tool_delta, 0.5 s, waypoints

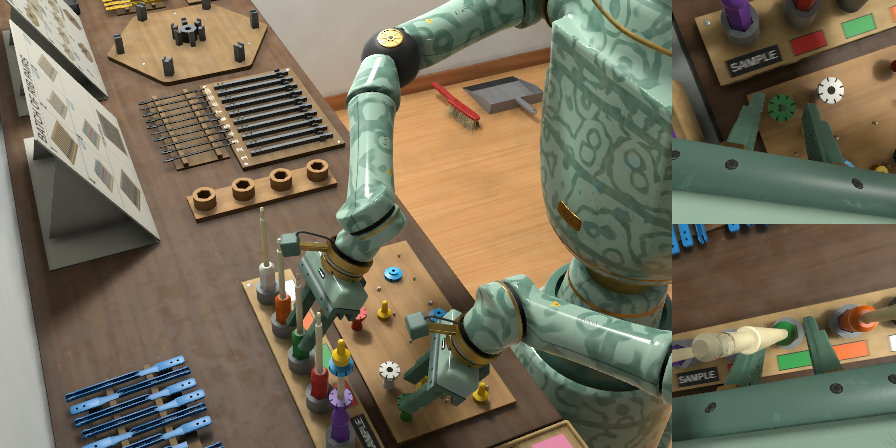R -48 859 740, -46 87 -19, -39 0 92, 39. L 106 875 648, -50 86 8, 16 0 99, 39. Base. Camera 1706, 0 66 75, 100 0 0

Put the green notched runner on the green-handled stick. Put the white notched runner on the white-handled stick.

R482500483 L500500500 B500500500
